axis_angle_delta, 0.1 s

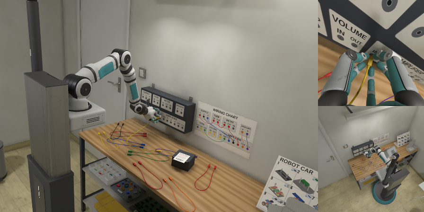R 786 126 929, 86 -4 -51, -21 -94 -28, 29, tips 0 -22 146, 21 -7 147, 13 18 147, -13 19 146, -22 -7 146. Base. Camera -531 -1158 1688, 67 66 -34, 72 -69 9

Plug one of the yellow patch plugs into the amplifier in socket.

position: -0.2 0.0 -0.3; rotation: -0.08 -0.99 0.12 8.1; gripper: 2.9; thumb: 0.0 0.0 0.0; index: 0.0 0.0 0.0; middle: 0.0 0.0 0.0; ring: 0.1 0.0 0.0; little: 0.0 0.0 0.0
base: 0.0 0.0 0.0
